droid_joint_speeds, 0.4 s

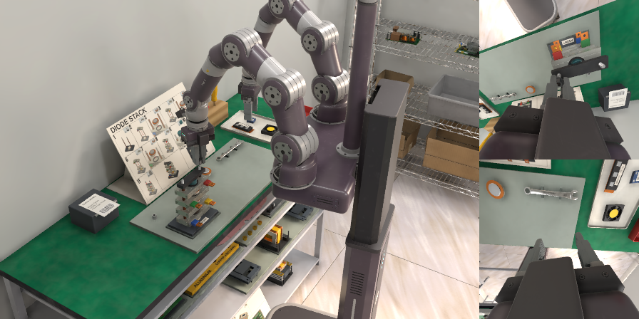R joints 20 22 25 108 0 24 -25, 387 -309 202, 1 -1 -100, 9 -100 1, 63. L joints -16 16 31 100 0 33 158, 406 92 232, 0 0 -100, 61 79 0, 12. Torso joints 836. Base. Camera -354 1568 1324, 32 -77 -55, -92 -39 0

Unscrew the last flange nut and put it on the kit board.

[0.00, 0.01, 0.00, -0.01, 0.00, 0.01, 0.00, 0.33, 0.07, 0.06, -0.13, -0.17, 0.01, 0.23, -0.35, 1.00, 0.000, 0.000, 0.000, 0.000]
